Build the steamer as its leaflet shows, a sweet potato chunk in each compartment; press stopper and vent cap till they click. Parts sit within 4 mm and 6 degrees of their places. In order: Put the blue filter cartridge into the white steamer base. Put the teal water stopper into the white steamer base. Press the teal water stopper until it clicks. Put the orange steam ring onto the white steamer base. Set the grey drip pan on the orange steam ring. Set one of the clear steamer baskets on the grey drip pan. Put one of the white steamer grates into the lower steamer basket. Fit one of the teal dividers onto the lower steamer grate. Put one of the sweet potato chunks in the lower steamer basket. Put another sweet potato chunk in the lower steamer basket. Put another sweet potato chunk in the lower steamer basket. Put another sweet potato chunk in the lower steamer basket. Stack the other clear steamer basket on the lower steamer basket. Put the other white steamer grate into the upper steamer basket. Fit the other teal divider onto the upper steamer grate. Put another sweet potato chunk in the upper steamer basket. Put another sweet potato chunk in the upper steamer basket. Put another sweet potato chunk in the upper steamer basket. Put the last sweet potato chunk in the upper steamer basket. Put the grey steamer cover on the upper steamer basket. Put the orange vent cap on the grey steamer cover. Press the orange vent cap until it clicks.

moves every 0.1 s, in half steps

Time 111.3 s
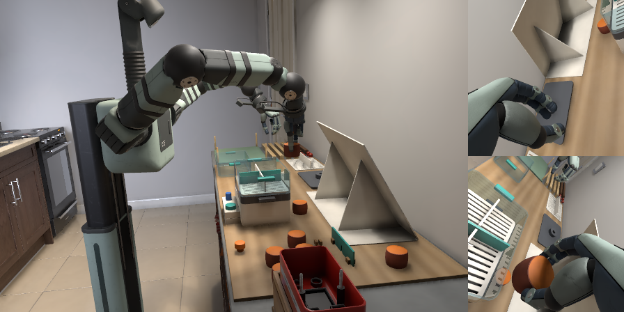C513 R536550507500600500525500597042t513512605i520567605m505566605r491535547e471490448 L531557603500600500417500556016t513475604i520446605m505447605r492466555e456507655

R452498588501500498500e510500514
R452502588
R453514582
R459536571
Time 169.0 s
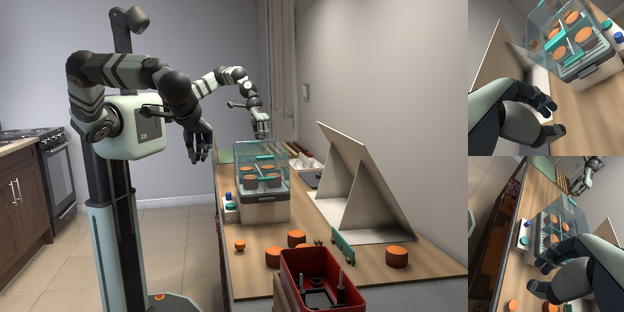C513 R473545462496600500541502591016t513525604i520554605m505554605r492533555e405488476 L521558584498600499450500587018t513476605i520446605m506445605r492466555e482499666

L557530582500464500500
L557530582500466500500
L558532583501466498500
L558532583501466498500
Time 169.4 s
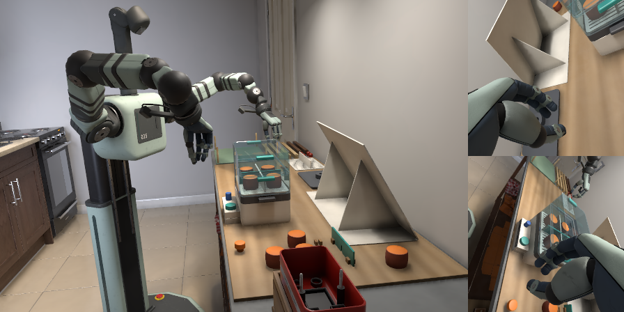C513 R473545462496600500541502591016t513525604i520554605m505554605r492533555e405488476 L534566603499600499429500570018t513476605i520446605m506445605r492466555e478506675

L558532583501466498500
L558532583501464498500
L558532581500464500500
L560532582500464500500
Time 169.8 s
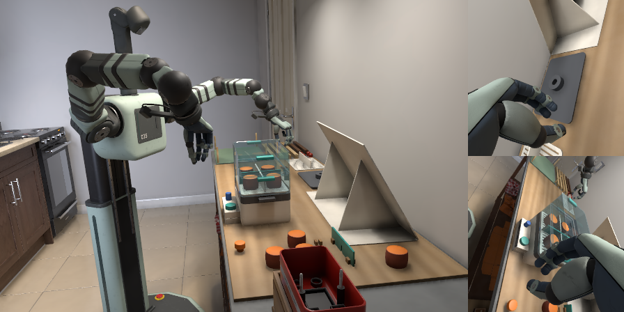C513 R473545462496600500541502591016t513525604i520554605m505554605r492533555e405488476 L547574622499600499412499548018t513476605i520446605m506445605r492466555e476511679

L558530581501466498500e506522502
L558532583501466498500
L558532583501466498500
L558530581500466497500
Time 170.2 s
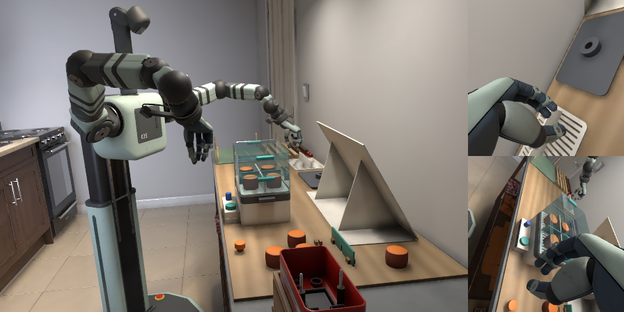C513 R473545462496600500541502591016t513525604i520554605m505554605r492533555e405488476 L561581641499600500403499523018t513476605i520446605m506445605r492466555e478515679

L557532582500464497500
L557532582500464500500
L556530580500466500500
L547524565501472498500
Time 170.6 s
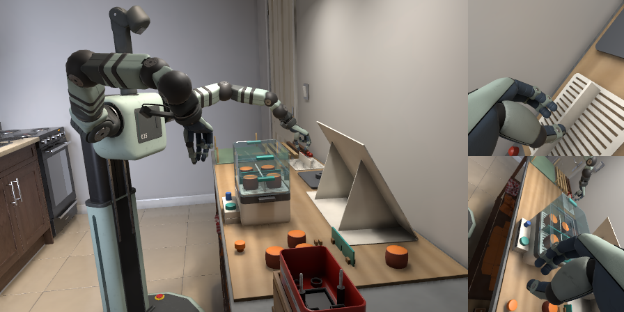C513 R473545462496600500541502591016t513525604i520554605m505554605r492533555e405488476 L573588659499600499400499497018t513476605i520446605m506445605r492466555e483517673

L533516546501480498500
L515506523501490498500
L501500506
hold
